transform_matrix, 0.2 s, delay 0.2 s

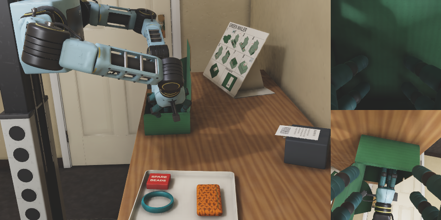R 431 -223 138, -4 75 -66, -98 -17 -13, 61, tips 19 -39 131, 19 39 131, -19 39 131, -19 -39 131. L 393 43 25, 0 0 -100, 0 -100 0, 41, tips 19 28 131, 19 -29 131, -19 -28 131, -19 28 131. Base. Camera 460 -1335 534, -4 94 -34, 100 2 -5
right matrix: 0.205 -0.978 -0.041 0.431 -0.638 -0.165 0.752 -0.223 -0.742 -0.128 -0.658 0.138; gripper: 0.061; thumb: 0.019 -0.039 0.131; index: 0.019 0.039 0.131; middle: -0.019 0.039 0.131; ring: -0.019 -0.039 0.131
left matrix: 1.000 0.000 -0.001 0.393 0.000 -1.000 -0.004 0.043 -0.001 0.004 -1.000 0.025; gripper: 0.041; thumb: 0.019 0.028 0.131; index: 0.019 -0.029 0.131; middle: -0.019 -0.028 0.131; ring: -0.019 0.028 0.131
base: 0.000 0.000 0.000

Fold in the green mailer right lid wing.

right matrix: -0.014 -1.000 -0.019 0.520 -0.479 -0.010 0.878 -0.220 -0.878 0.022 -0.478 0.136; gripper: 0.062; index: 0.019 0.040 0.131; ring: -0.019 -0.040 0.131
left matrix: 1.000 0.008 -0.002 0.394 0.008 -1.000 -0.002 0.043 -0.002 0.002 -1.000 0.007; thumb: 0.019 0.028 0.130; middle: -0.019 -0.029 0.131
